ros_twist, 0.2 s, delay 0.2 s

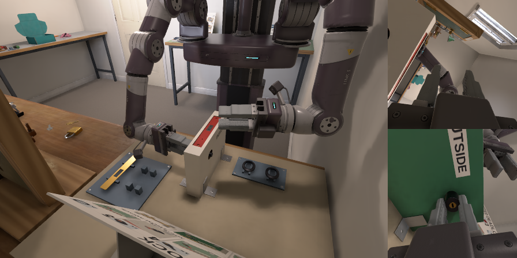R 475 -51 111, 18 98 -1, 1 1 100, 24. L 486 52 241, 24 -97 -2, 38 7 92, 40. Base. Camera 892 138 491, -77 -31 -56, -36 93 -3

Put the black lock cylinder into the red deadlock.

right_twist: {linear: {x: 0.003, y: 0.026, z: -0.001}, angular: {x: 0.00, y: 0.00, z: 0.00}}
right_gripper: {position: 0.000}
left_twist: {linear: {x: -0.001, y: -0.008, z: 0.001}, angular: {x: 0.00, y: 0.00, z: 0.00}}
left_gripper: {position: 0.040}
cmd_vel: {linear: {x: 0.001, y: 0.000}, angular: {z: -0.01}}
